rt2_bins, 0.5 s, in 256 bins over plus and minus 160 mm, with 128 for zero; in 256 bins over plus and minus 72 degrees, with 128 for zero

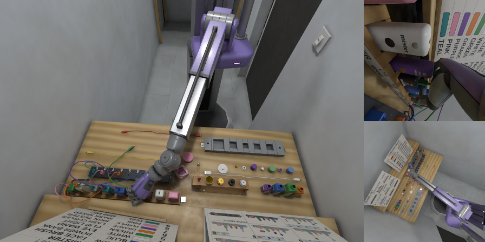R 771 -486 95, -19 -78 -59, 96 -28 7, 10, tips 18 27 104, 17 69 105, 6 35 84, -8 30 76, -18 32 67. Base. Camera 961 -273 891, -55 4 -83, 9 100 -2

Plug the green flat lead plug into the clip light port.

0 131 143 154 128 128 128 230 128 128 128 128 128 128 128 128 129 128 129 129 128 128 129 128 128 128
